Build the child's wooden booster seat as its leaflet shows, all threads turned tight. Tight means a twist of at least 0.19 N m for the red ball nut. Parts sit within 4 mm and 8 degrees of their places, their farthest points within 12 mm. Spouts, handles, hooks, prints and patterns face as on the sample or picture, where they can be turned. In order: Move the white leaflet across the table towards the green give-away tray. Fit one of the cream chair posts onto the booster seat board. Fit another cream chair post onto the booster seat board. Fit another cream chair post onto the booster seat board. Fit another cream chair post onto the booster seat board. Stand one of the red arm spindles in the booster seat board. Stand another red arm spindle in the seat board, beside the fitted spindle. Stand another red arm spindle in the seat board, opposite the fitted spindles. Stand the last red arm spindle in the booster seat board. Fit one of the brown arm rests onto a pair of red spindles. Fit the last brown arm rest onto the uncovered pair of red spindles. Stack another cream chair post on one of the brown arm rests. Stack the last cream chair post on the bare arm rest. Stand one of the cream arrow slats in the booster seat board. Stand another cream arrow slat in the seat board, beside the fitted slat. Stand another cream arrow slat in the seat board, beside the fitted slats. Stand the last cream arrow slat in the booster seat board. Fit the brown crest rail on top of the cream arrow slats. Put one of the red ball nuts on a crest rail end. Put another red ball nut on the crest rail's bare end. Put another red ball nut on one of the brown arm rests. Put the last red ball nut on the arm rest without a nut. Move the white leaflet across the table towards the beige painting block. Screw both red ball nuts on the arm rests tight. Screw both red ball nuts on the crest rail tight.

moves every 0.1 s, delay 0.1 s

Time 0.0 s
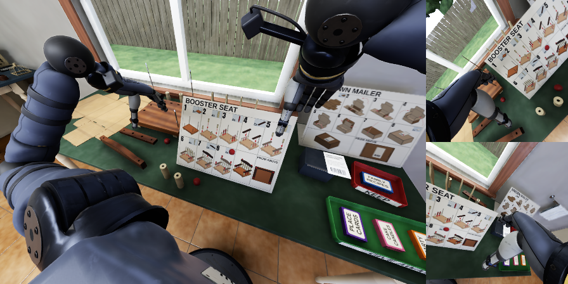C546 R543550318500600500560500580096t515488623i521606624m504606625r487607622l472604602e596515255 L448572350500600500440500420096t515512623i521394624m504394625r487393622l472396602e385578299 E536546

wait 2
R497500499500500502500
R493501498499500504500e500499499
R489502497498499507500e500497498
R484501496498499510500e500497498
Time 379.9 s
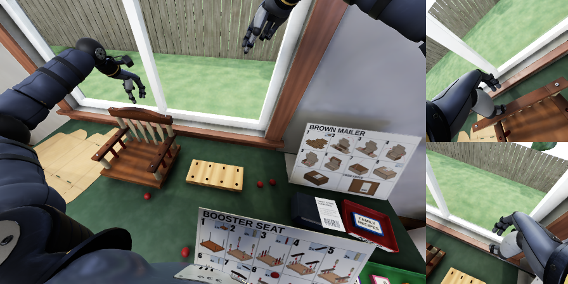C548 R527532378462592510519497598026t515526624i524567625m506567625r490540566l479539560e585516286 L418585399500599489478490403041t515481625i524425626m507426626r490460566l478461559e386554308 E517547

L547506500501505500500
L550515487501504500500
L549517483502504500500
L549518482501504500500
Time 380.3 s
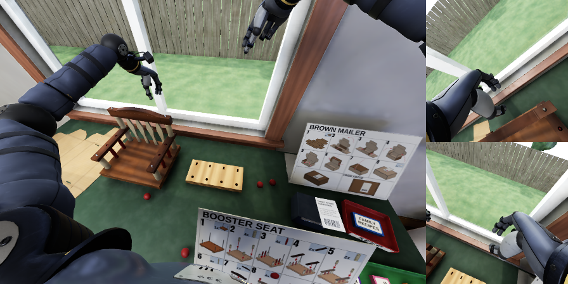C548 R527532378462592510519497598026t515526624i524567625m506567625r490540566l479539560e584516286 L436586401499600491471491405041t515481624i524425626m507425626r490460566l478461559e393555314 E517547

L549519483500504499500e506504505
L549519483500504499500e509504507
L549517483501504499500
L549518482501504500500
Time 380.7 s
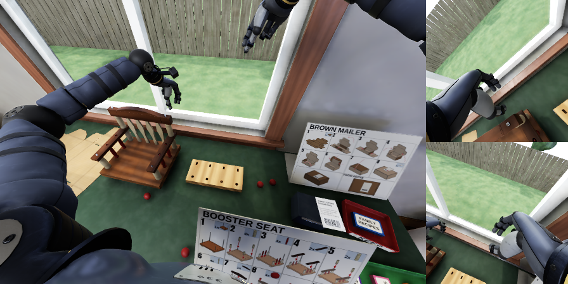C548 R526532378462592510519497598026t515526624i524567625m506567625r490540566l479539560e584516286 L461595393499600492465492407041t515481624i524425626m507425626r490460566l478461559e398559318 E517547

L549518482501504500500
L549518483501504499500
L549518483500504499500
L549518483500504500500e525508513
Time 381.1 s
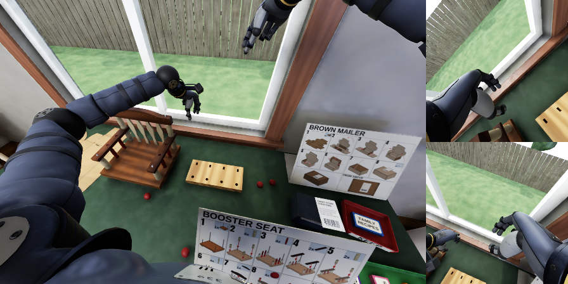C548 R526532378462592510519497598026t515526624i524567625m506567625r490540566l479539560e584516286 L483604385499600494459494409041t515481624i524425626m507425626r490460566l478461559e407564323 E517547

L549518482501504500500e527507513
L549517482501504499500e529509512
L549518482501504499500e532511511
L548518483501504500500e534511510
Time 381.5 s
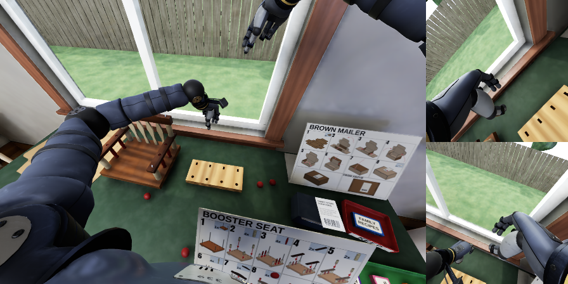C548 R526532378462592510519497598026t515526624i524567625m506567625r490540566l479539560e584516286 L504611377499600495454495412041t515481624i524425626m507425626r490460566l478461559e420568329 E517547

L548518483501504500500e537510509
L549518483501504500500
L549518483501504499500
L548518483501504499500
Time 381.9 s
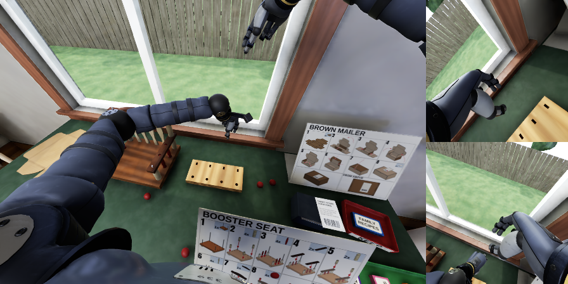C548 R526532378462592510519497598026t515526624i524567625m506567625r490540566l479539560e584516286 L523619371499600496449496414041t515481624i524425626m507425626r490460566l478461559e433571331 E517547

L548518483501504500500
L549518483501503500500e543508498
L549518482501503499500e543507496
L549517482501504499500
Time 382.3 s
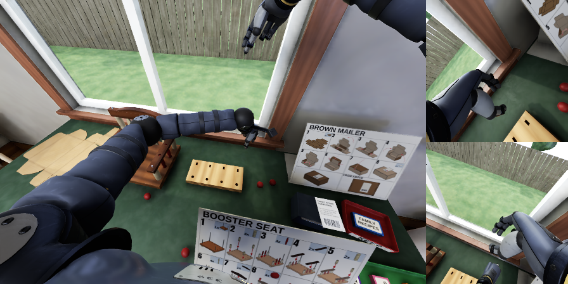C548 R526532378462592510519497598026t515526624i524567625m506567625r490540566l479539560e584516286 L545627363499600497444497417041t515481624i524425626m507425626r490460566l478461559e451576331 E517547

L548518482501504499500
L548518482501504499500
L546519480501504499500
L533523472501504500500e530509485
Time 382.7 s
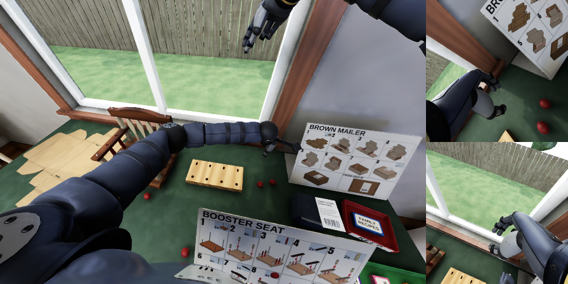C548 R526532378462592510519497598026t515526624i524567625m506567625r490540566l479539560e584516286 L567635355500600498439498421041t515481624i524425626m507425626r490460566l478461559e471580326 E517547

L518526464502505500500
L502528462502504499500
L492527464501503499500
L491524477500502500500
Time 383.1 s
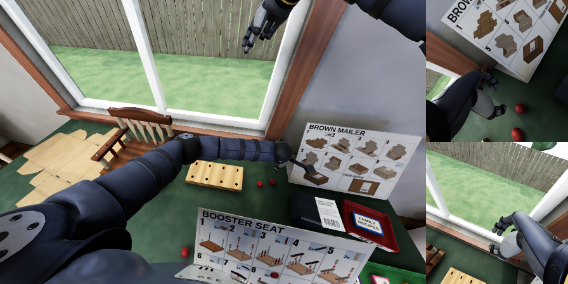C548 R526532378462592510519497598026t515526624i524567625m506567625r490540566l479539560e584516286 L576646341500600500434500425041t515481624i524425626m507425626r490460566l478461559e479587321 E517547

L496520490
L499512497
hold
hold
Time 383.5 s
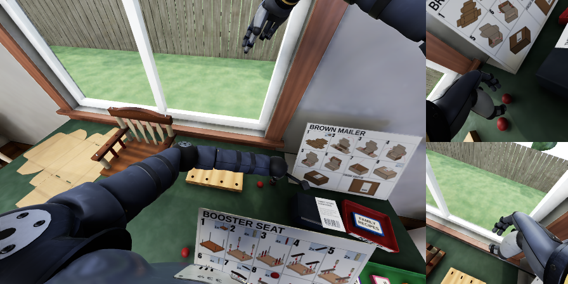C548 R526532378462592510519497598026t515526624i524567625m506567625r490540566l479539560e584516286 L574654334500600500432500426041t515481624i524425626m507425626r490460566l478461559e477592318 E517547

hold
hold
hold
hold
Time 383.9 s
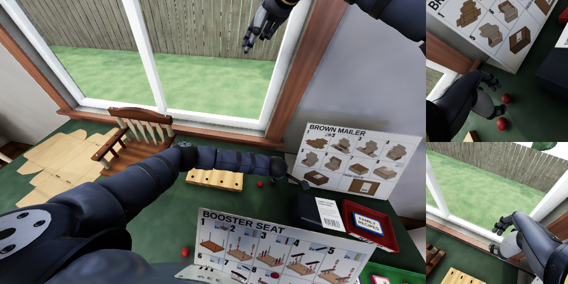C548 R526532378462592510519497598026t515526624i524567625m506567625r490540566l479539560e584516286 L574654334500600500433500426041t515481624i524425626m507425626r490460566l478461559e477592318 E517547

L500500501
hold
hold
hold
L500506499
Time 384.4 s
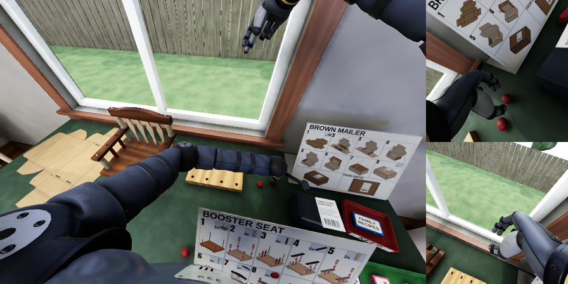C548 R526532378462592510519497598026t515526624i524567625m506567625r490540566l479539560e584516286 L573654334500600500433500426041t515481624i524425626m507425626r490460566l478461559e477592318 E517547

L501513499e502502497
L501518499500500499500
L501519500
L500518500
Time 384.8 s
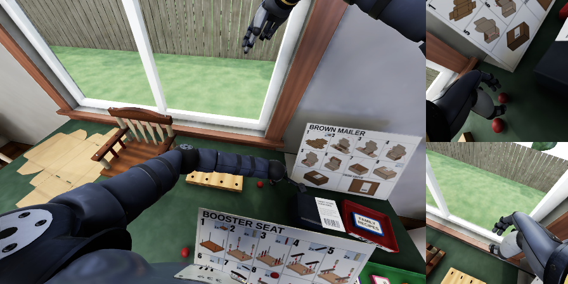C548 R526532378462592510519497598026t515526624i524567625m506567625r490540566l479539560e584516286 L574661334500600500433500426041t515481624i524425626m507425626r490460566l478461559e477594317 E517547

L500513499
L500507499
hold
hold
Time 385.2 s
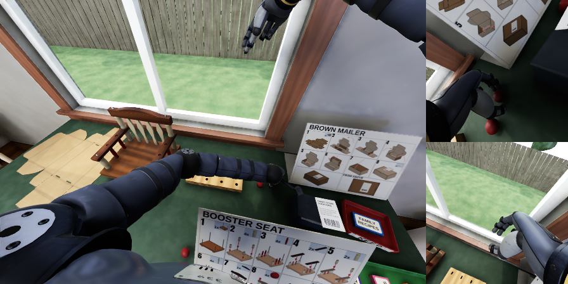C548 R526532378462592510519497598026t515526624i524567625m506567625r490540566l479539560e584516286 L574665334501600500432500426041t515481624i524425626m507425626r490460566l478461559e478596315 E517547

Lt500495500i500505500m500505500
Lt500494500i500506500m500506500
Li500506500m500506500
Lt500495500i500506500m500506500
Lt500496500i500506500m500506500
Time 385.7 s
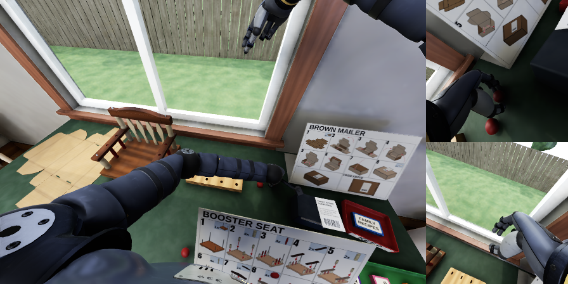C548 R526532378462592510519497598026t515526624i524567625m506567625r490540566l479539560e584516286 L574665334501600500432500426031t515476624i524431626m507431626r490460566l478461559e478596315 E517547

Lt500496500i500507500m500506500
Lt500501500i500507500m500501500
Lt500495499i499502499m500503499
Lt501489497i499503498m499505497r500499498l501500499
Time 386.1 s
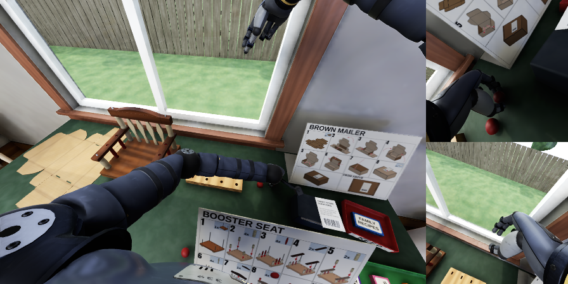C548 R526532378462592510519497598026t515526624i524567625m506567625r490540566l479539560e584516286 L574665334501600500432500426025t515476625i524438626m507435626r490460566l478461559e478596315 E517547

Lt502482496i499504498m499507497r500500497l501499497
Li499506498
Li499507498m500507497r500500497
Lm500508497r500500497l500500498
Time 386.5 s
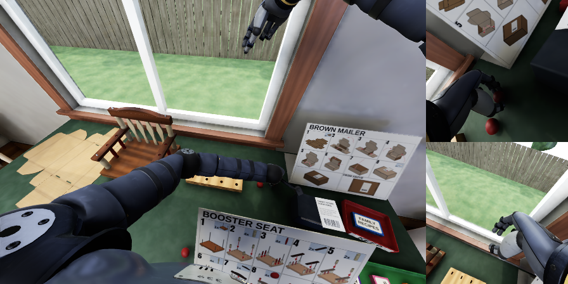C548 R526532378462592510519497598026t515526624i524567625m506567625r490540566l479539560e584516286 L574665334501600500433500426022t515473624i524436625m506435626r490460563l479460556e478596315 E517547

Lt501486496l500500498
Lr500500497l500500498
L500498500l500499498
L500489500r500499497l500499498
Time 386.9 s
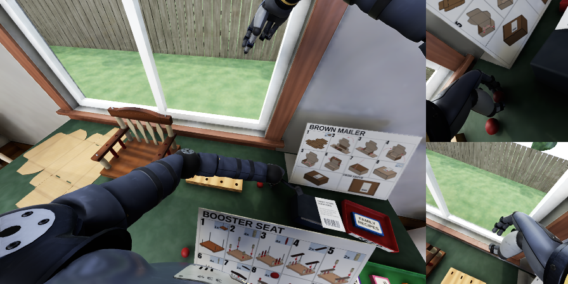C548 R526532378462592510519497598026t515526624i524567625m506567625r490540566l479539560e584516286 L574665334501600500433500426022t515473624i524437625m506435625r490460561l479460554e478596315 E517547

L500478501
L499465501500499500500r500499498l500499498e496484512
L495456503500498500500e493479515
L483459512500497500500e482481517
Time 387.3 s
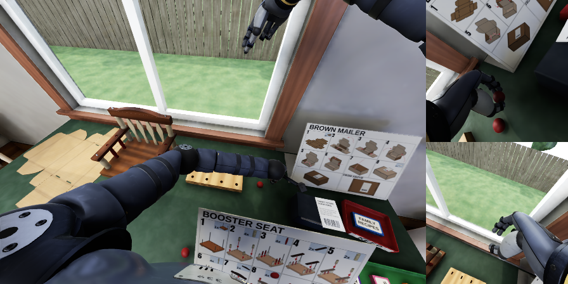C548 R526532378462592510519497598026t515526624i524567625m506567625r490540566l479539560e584516286 L574656334501600500433500426022t515473624i524437625m506435625r490459558l478459552e477593318 E517547

L471466520500496500500r499499499e471484518
L463471526500496500500e465484518
L461473527499497500500
L461474527499497501500
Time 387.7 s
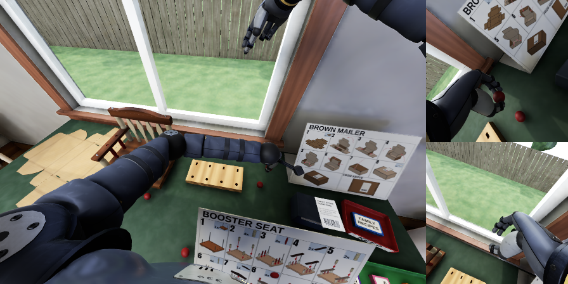C548 R526532378462592510519497598026t515526624i524567625m506567625r490540566l479539560e584516286 L560639344501600500438501422022t515473624i524437625m506435625r490458556l478458551e461583328 E517547

L462475527500496501500
L461475526500496500500
L461474526500496500500
L460474525500496500500e466482504
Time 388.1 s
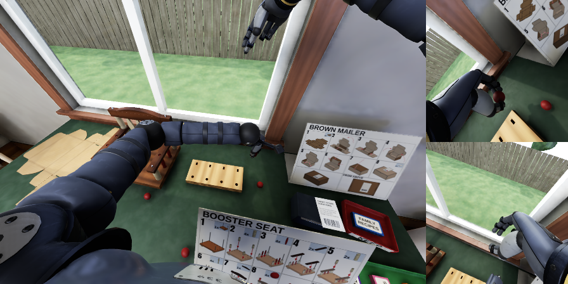C548 R526532378462592510519497598026t515526624i524567625m506567625r490540566l479539560e584516286 L545629354501600500442501419022t515473624i524437625m506435625r490458556l478458551e449579330 E517547

L459474524500497500500e465481502
L459474522500497501500e466482500
L458474520499496501500
L457474518499496500500
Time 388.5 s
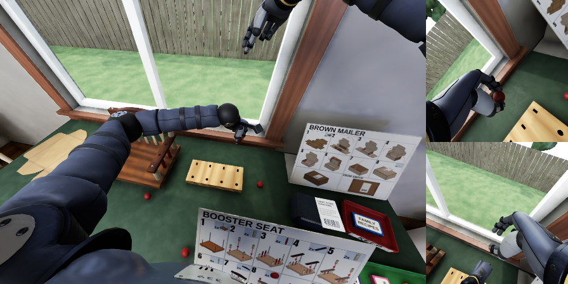C548 R526532378462592510519497598026t515526624i524567625m506567625r490540566l479539560e585516286 L527617365501600500446501416022t515473624i524437625m506435625r490458556l478458551e433571331 E517547

L456473517500496500500
L456473515500496500500
L456473514500496500500
L455474511500497501500e468484488
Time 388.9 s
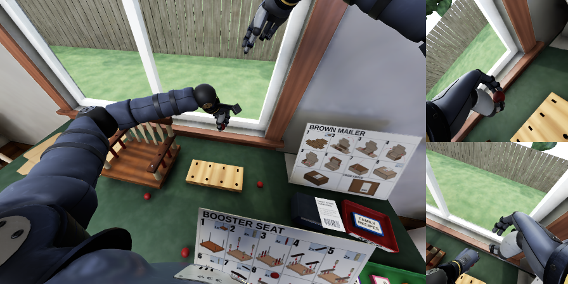C548 R526532378462592510519497598026t515526624i524567625m506567625r490540566l479539560e584516286 L506604373501600500452501412022t515473624i524437625m506435625r490458556l478458551e414564327 E517547

L454474510500497501500e469485486
L454474508500496500500e470488484
L454474507500496500500e471487483
L453475506500496500500
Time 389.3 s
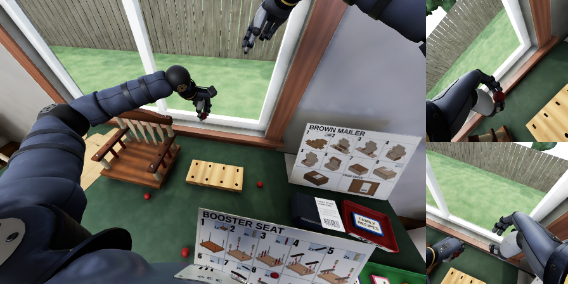C548 R526532378462592510519497598026t515526624i524567625m506567625r490540566l479539560e584516286 L488594377501600500456501410022t515473624i524437625m506435625r490458556l478458551e404560322 E517547

L453474505500496500500
L453474505499496501500
L453474505499497501500
L453475504500497500500
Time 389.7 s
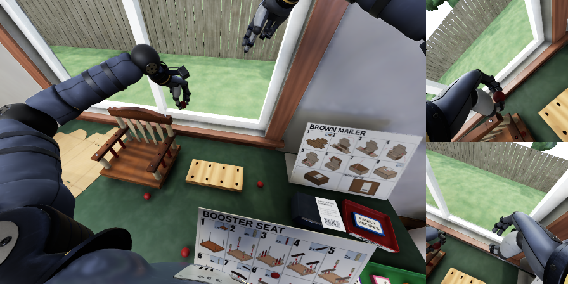C548 R527532378462592510519497598026t515526624i524567625m506567625r490540566l479539560e584516286 L467582380501600500462500408022t515473624i524437625m506435625r490458556l478458551e392555314 E517547

L456480504500496500500
L469505503500496500500
L485529502500497500500e489504487
L495533501500498501500
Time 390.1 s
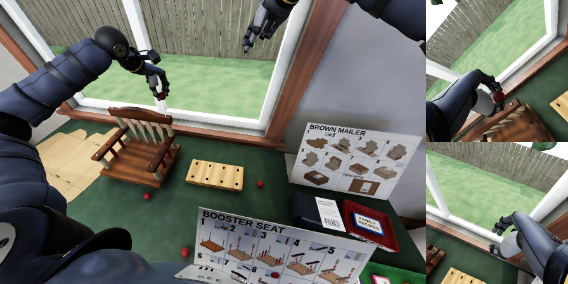C548 R527532378462592510519497598026t515526624i524567625m506567625r490540566l479539560e584516286 L449576382501600500467501406022t515473624i524437625m506435625r490458556l478458551e385553306 E517547

L500523500
L501512500
hold
hold
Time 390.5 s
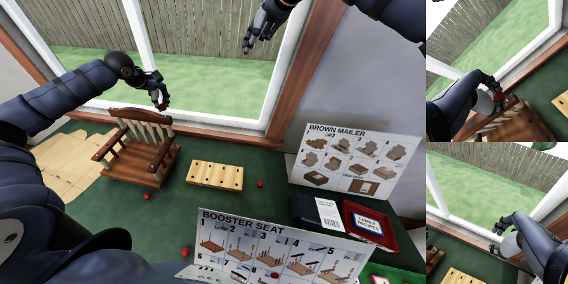C548 R526533378462592510519497598026t515526624i524567625m506567625r490540566l479539560e584516286 L447588382500600500469500405022t515473624i524437625m506435625r490458556l478458551e383556304 E517547

L500506499t500486497r500499499
L500512499
L500514499
L500512499
